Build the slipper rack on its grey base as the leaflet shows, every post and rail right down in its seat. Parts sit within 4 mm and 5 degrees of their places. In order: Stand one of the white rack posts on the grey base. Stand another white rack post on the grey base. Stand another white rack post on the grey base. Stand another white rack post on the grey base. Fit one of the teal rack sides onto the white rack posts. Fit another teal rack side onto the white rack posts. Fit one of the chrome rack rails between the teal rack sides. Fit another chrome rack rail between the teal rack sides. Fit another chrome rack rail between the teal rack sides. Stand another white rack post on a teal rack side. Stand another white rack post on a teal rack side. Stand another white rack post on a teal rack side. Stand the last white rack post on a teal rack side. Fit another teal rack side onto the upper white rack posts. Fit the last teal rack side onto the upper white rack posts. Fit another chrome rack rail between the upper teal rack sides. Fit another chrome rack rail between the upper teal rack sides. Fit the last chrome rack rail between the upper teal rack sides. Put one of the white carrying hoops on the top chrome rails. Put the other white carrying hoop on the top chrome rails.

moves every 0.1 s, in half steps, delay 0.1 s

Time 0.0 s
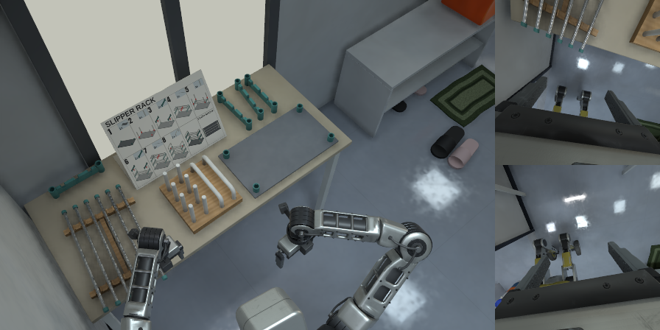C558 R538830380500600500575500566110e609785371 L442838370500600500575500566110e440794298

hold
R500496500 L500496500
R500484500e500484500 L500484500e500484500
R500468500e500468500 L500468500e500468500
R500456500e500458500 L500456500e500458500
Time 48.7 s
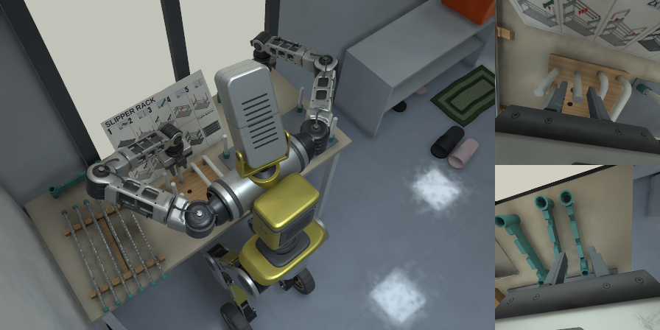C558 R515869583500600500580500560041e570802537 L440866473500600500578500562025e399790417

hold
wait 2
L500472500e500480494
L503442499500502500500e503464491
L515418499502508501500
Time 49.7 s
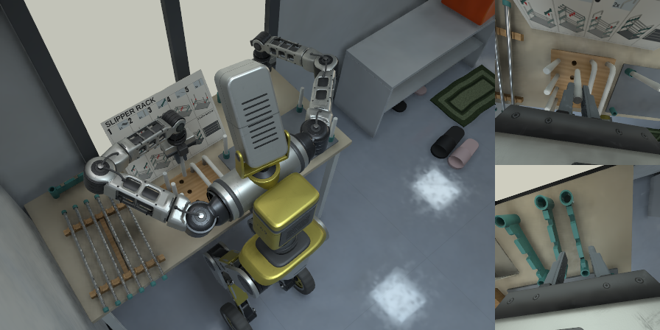C558 R515869583500600500580500560041e570802537 L446847472500600500585500553014e401780416

L551472495498522499500
L554486496500522500500
L563496495500528500500e525484538
L572500494500534500500
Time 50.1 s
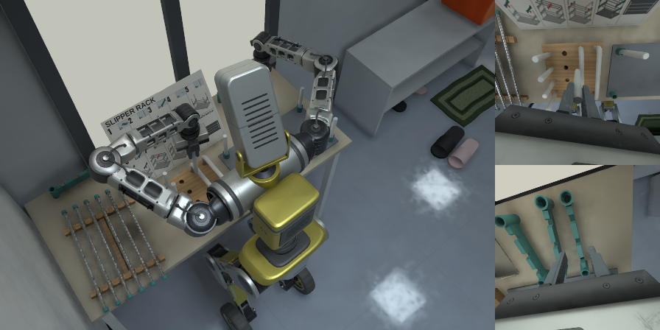C558 R515869583500600500580500560041e570802537 L458839471500600500593500537014e405776422

L579500494500538500500
L580500495501538498500
L578500496501538498500
L572500496500534500500
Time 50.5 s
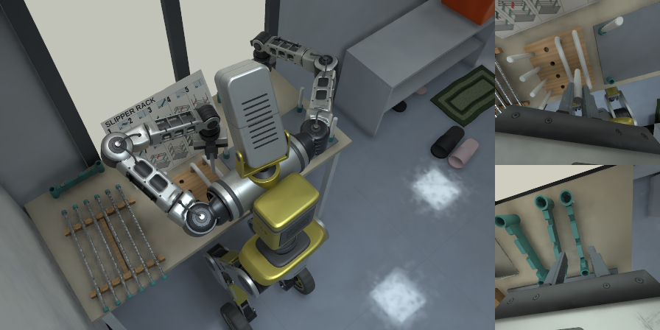C558 R515869583500600500580500560041e570802537 L474839470500600500599500510014e413774433

L568502494500530500500
L565510496501530498500
L563520495501530498500
L566528494500532500500
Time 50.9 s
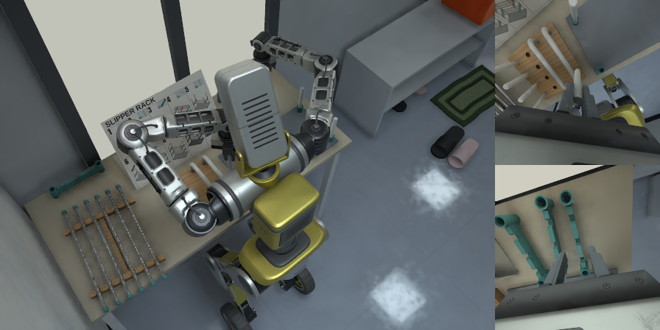C558 R515869583500600500580500560041e570802537 L489840469500600500599500486014e422774444

L570532495500536500500
L570534495500538500500e561514545
L563536495500534500500e558514540
L546538497501522498500e543518528
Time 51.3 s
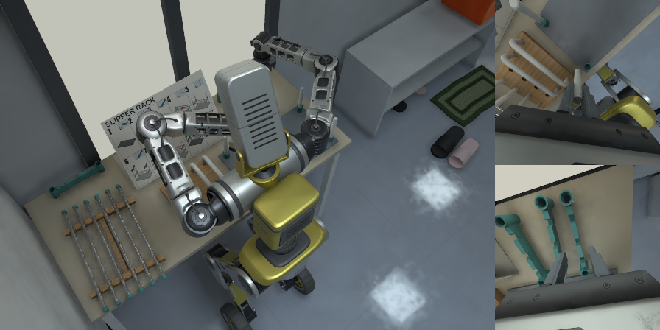C558 R515869583500600500580500560041e570802537 L504847467500600500592500461014e435777454

L528538499501510498500
L511526498
hold
hold
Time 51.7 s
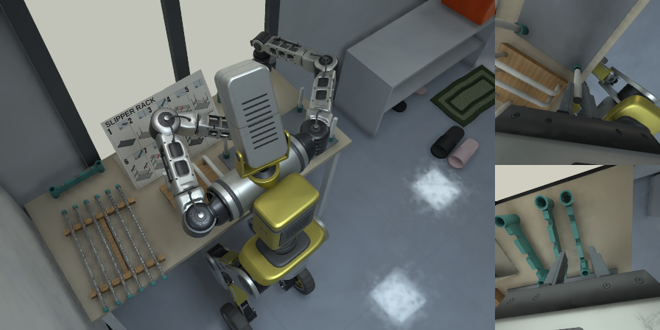C558 R515870583500600500580500560041e570802537 L510854467500600500587500451014e441780459

hold
L499508502
L501516503
L501520503
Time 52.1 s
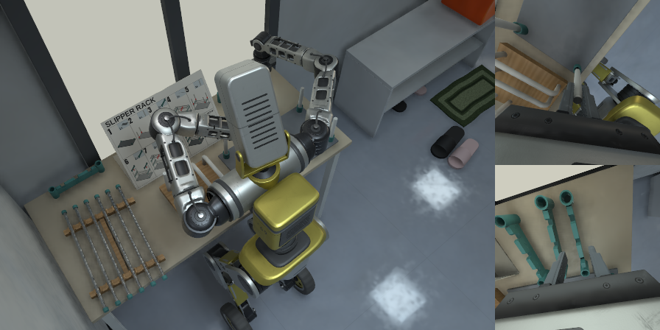C558 R515869583500600500580500560041e570802537 L510855467500600500587500451014e441781459

L500522500
L500526500
L500528500
L500530500
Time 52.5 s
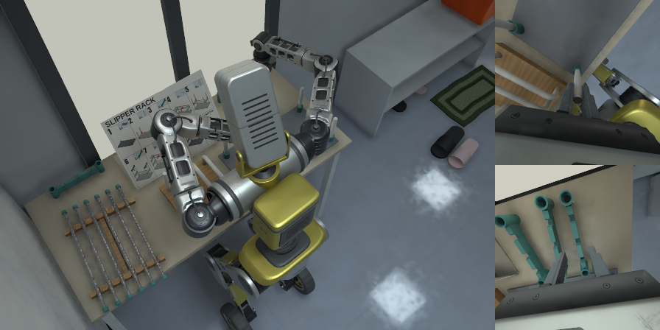C558 R515869583500600500580500560041e570802537 L511860467500600500587500451014e442783460

L500528500
L500518500
hold
hold
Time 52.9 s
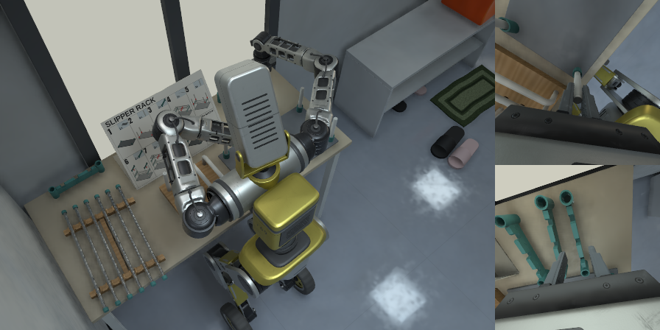C558 R515869583500600500580500560041e570802537 L511865467500600500587500451014e443785461

L500500500
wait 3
R500524500500498500491 L500500500500500500523
R499552502
R499574502501500498500
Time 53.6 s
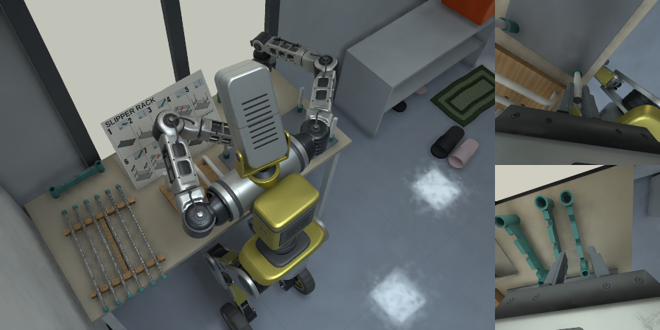C558 R515871583500600500580500560039e569803537 L511865467500600500587500451020e443785461

R499582502
R500572500
R500550500
R500524500
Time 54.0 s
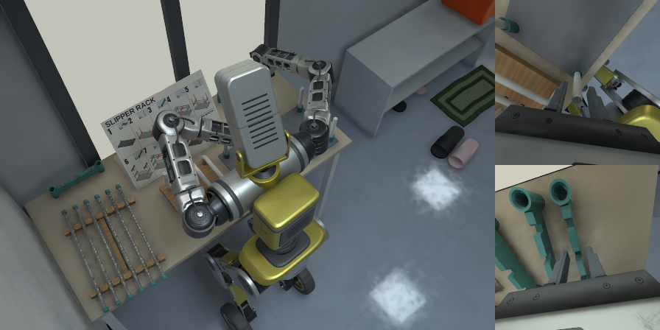C558 R515887583501600500580500560032e566810537 L511865467500600500587500451037e443785461

R500508500
hold
R500500500500500500468
hold
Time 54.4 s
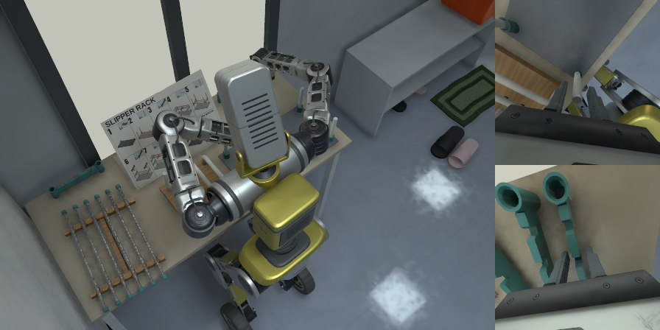C558 R515890583501600500580500560032e565811537 L511865467500600500587500451037e443785461

hold
hold
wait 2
R503474499 L500474500
R508446494e523470500 L496450501500500500503
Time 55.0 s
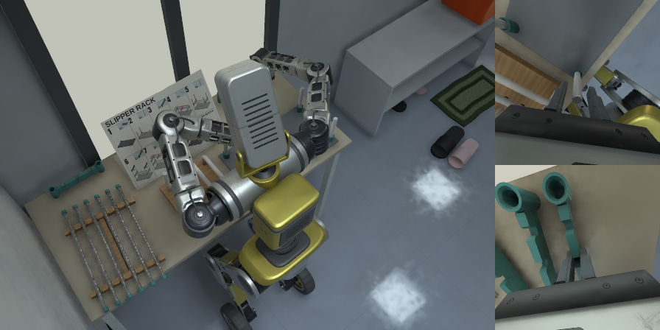C558 R515890583501600500580500560012e565811537 L511865467500600500587500451037e443785461

R528428482e551458493 L480442503500494500500
R547426468 L461448508502486501500
R561430458 L445464512506476502500
R567432454500498500500 L434482513508468503500
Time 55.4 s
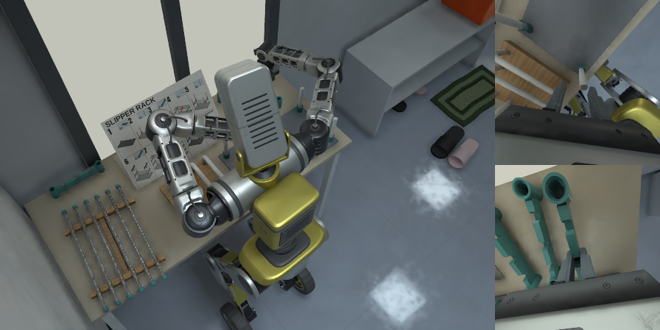C558 R520877579500600501580499560012e575804536 L506854468500600501590501456040e438780457

R570434453 L428490513508462503500
R570436453 L429490515508462503500
R570436451 L427490514506462502500
R572438451 L426490512505464504500
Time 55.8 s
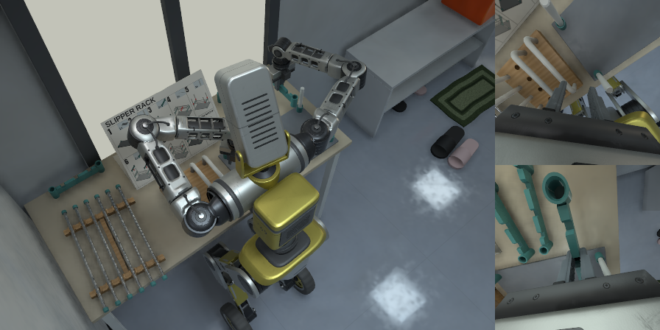C558 R535863569500600501579499561012e594800527 L492850471497600506598504480040e426776448

R576444448498498499500 L426490512507464505500
R578454447 L426490512508462503500
R581464444 L424490511508462503500e465486449
R584472443 L424490511508464503500
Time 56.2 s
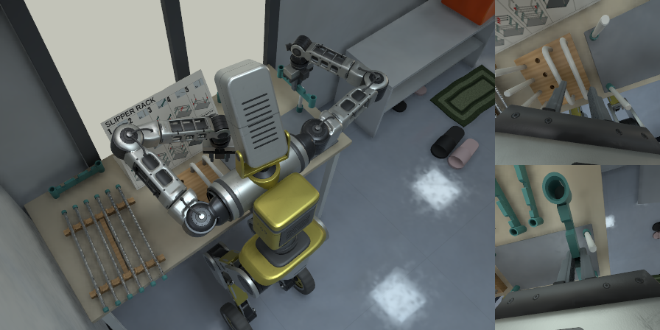C558 R551851558500600501579499562012e609801515 L476848474493599510599506508040e416775438

R581480446e550522424 L424490511507464505500
R570488453498498499500 L422490511507462505500
R547506468 L423490509508462503500
R527520484 L421490508508462503500
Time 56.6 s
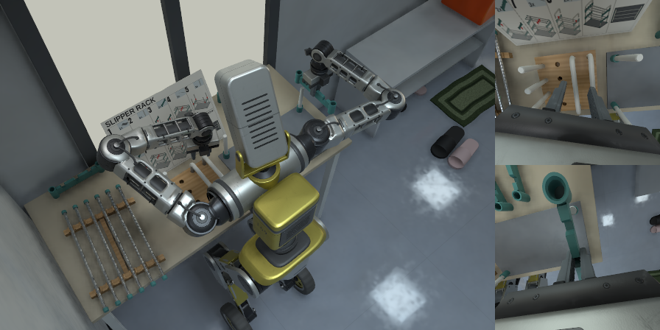C558 R567846547500600501578500562012e620805499 L459846476488598513593507536040e410773428

R511518493 L421490508508462503500
L421490506507464505500
L422490504507464505500
L421490506508462503500
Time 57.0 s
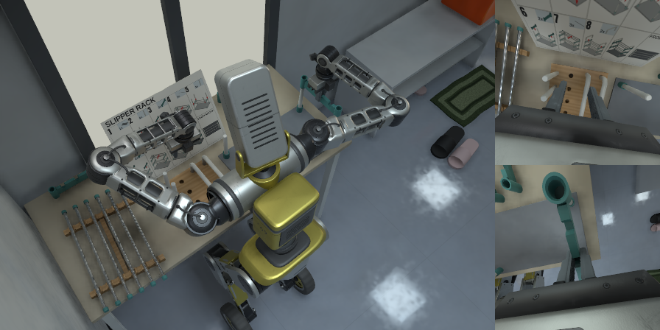C558 R571850544500600500578500562012e622805495 L442844478483597514580506560040e405774418

L422492504508462503500e490498467
L422492504508464503500
L425490503508464503500
L425490501507462505500
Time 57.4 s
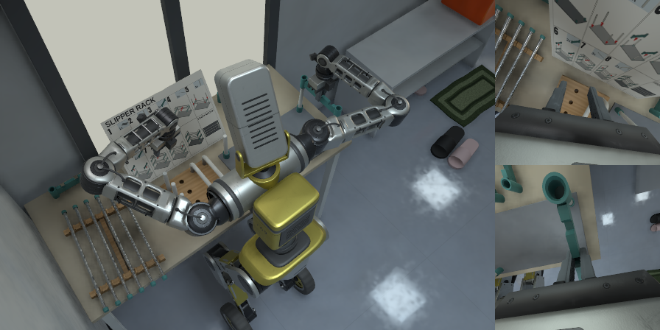C558 R571849544500600500578500562012e622805495 L425842479477596514560503580040e402774411

L423492500507462505500
L423492500508464503500
L426492499508464503500
L426490499508462503500e500498489
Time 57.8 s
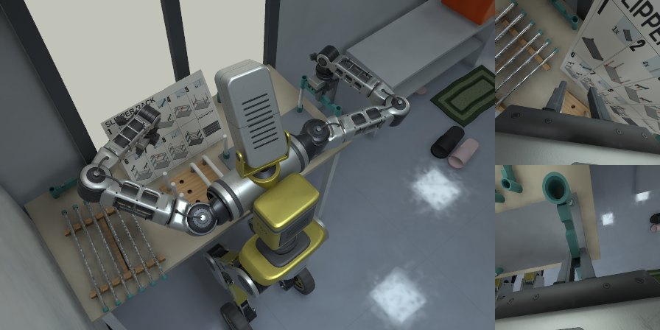C558 R571849544500600500578500562012e622805495 L409840479472595512535499594040e400776406

L426490499508462503500
L426490499507464505500
L427494497507464505500
L425494497508466503500
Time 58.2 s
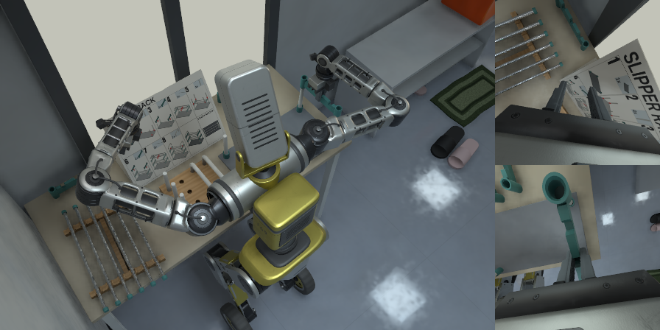C558 R571849544500600500578500562012e622805495 L393838479467594508508494600040e400776404

L418500497508468503500
L415508495508468503500
L417514494507466505500e499510510
L422516493507466505500e499508515
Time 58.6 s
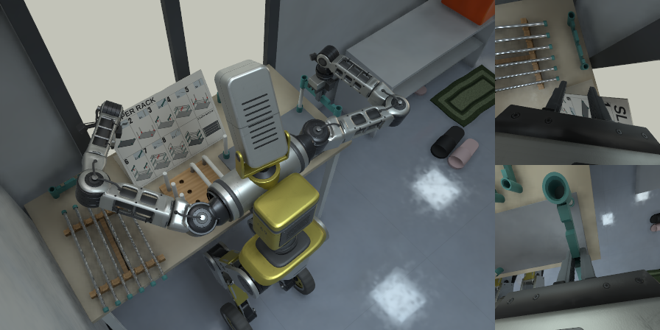C558 R571849544500600500578500562012e622805495 L376838478464593504483489598040e399779404

L426516493508464503500
L429516492508462503500
L432514493508464503500
L438514495507466505500
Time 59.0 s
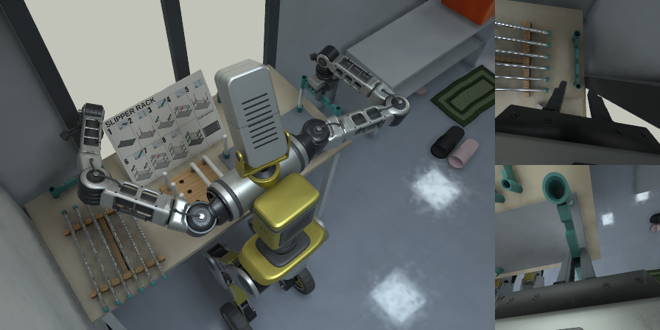C558 R570849544500600500578500562012e622805495 L359842477462592499458484589040e399782408

L451514495505474504500
L465512496504484501500
L482506498502492501500
hold
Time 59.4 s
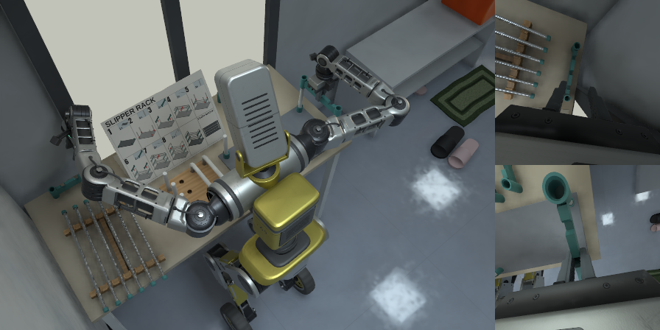C558 R570849544500600500578500562012e622805495 L348845476461592495441480578040e399786413

hold
hold
R500508500
R498516499498502499500
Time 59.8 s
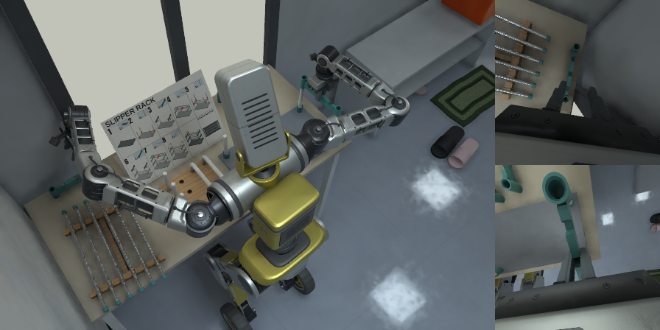C558 R571849544500600500578500562012e622805495 L348845476461592494441479578040e399786414

R498522499
R499522502
R500526500
R500526500
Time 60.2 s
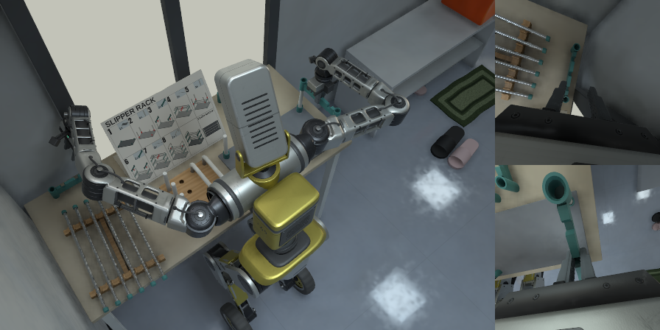C558 R570854544501600499579500562012e622805495 L348845476461592494441479578040e399786413

R500518500
hold
hold
L500500500
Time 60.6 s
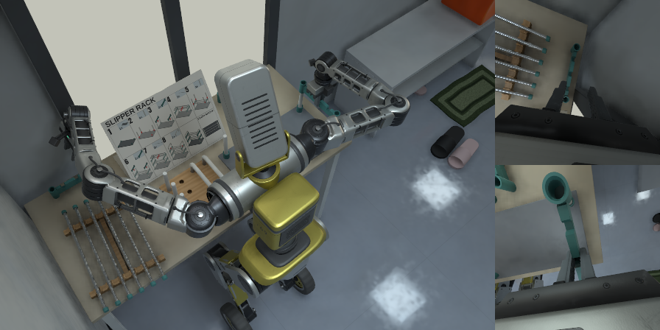C558 R570857545500600500579500562012e622804495 L348845475461592494441479578040e399786413

R500500500500500500500
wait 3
R500500500500500500526 L492526499502500501491
L484554498
L476582496
L473594497
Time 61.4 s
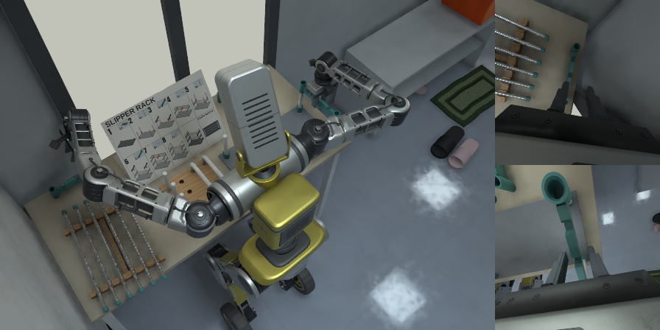C558 R570857545500600500579500562038e622804495 L347849475461592495441479578031e399789414

L472604496
L473604497502500501500e508558524
L482602498e511558529
L490596499e515558529
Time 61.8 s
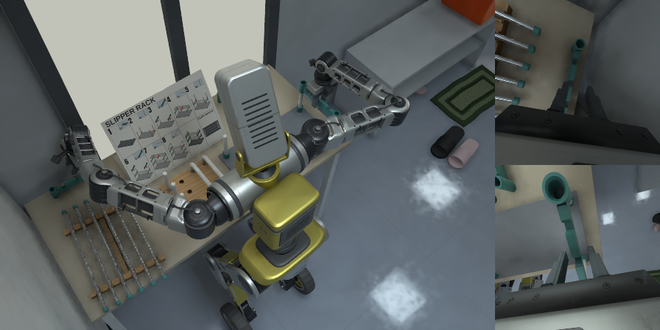C558 R570857545500600500579500562038e622804495 L340872475461592495440479577031e399801419

L496578499
L500554500
L500528500
L500510500
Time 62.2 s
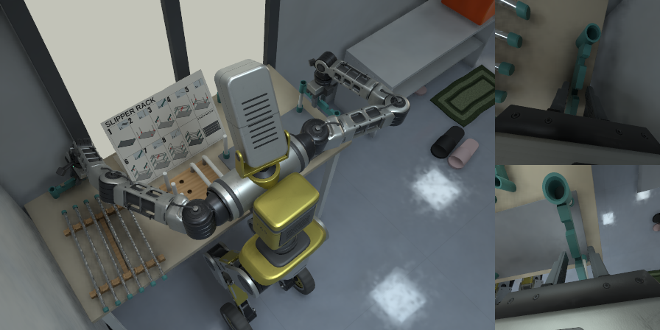C558 R570857545500600500579500562038e622804495 L339889474461592496440478577031e402812424

hold
L501498503500500500468
hold
L500500500
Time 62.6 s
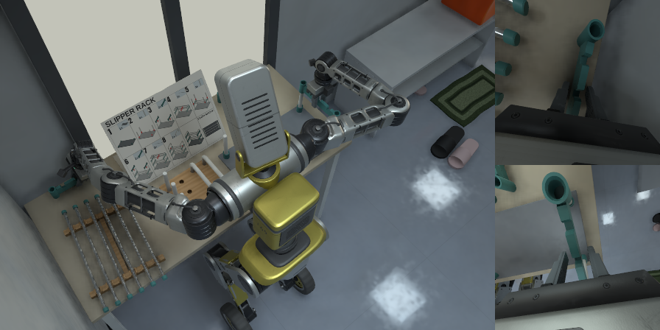C558 R570857545500600500579500562038e622804495 L339890474461592496441478577022e403813424

hold
hold
hold
R485482505500498500526 L501474498
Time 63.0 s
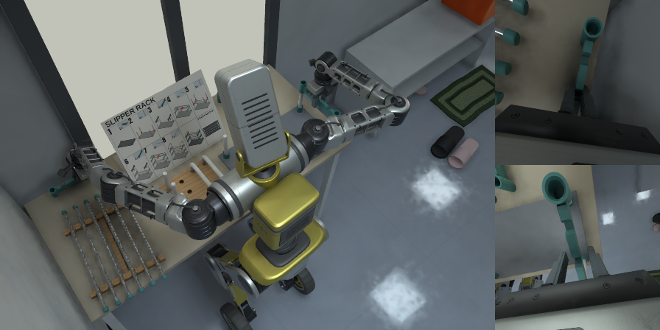C558 R570857545500600500579500562038e622804495 L339890474461592496441478577011e403813424

R469462510500496500500 L503444497
R447448517500494500500 L510412495499502502500
R431444522498494499500 L518400491500506500500
R416452528498492499500 L520392490500508500500e483426452
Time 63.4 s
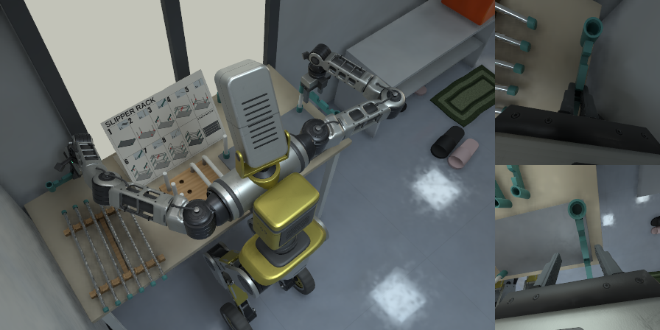C558 R562849547500600500577500564064e619803501 L341876474460591496442478578011e400805419

R409464529500490500500 L525394490498508499500e492428457
R406472531502490501500 L531394485496508499500e496436456
R406474531502490501500 L538400482498510499500e498442453
R404474532500490500500 L555418475498516499500e499452438
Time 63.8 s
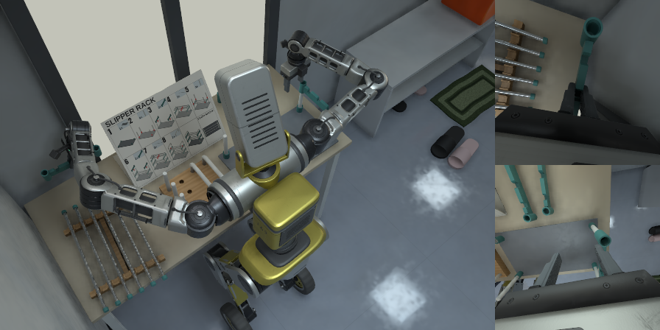C558 R543841554501600499572500569064e606799518 L346854471459591498447478582011e397790409

R404474532499492502500 L576438470496520501500
R404476532501492503500 L592464467494522500500
R406478532502490501500 L601486466494524498500
R406478532502490501500e409478536 L606498470494528498500
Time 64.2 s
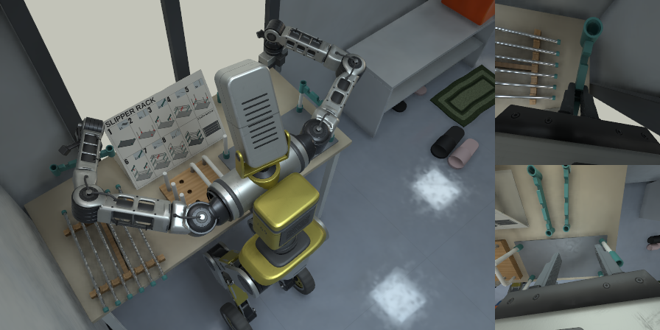C558 R522835561500600499567500574064e588795530 L363842464459591502460480590011e397782395

R409480529502490501500e412476526 L607502474494530500500
R426484525502492501500 L607502479494532500500
R447488519 L609504481494532500500e505490480
R473494510501498503500 L611502486494532498500
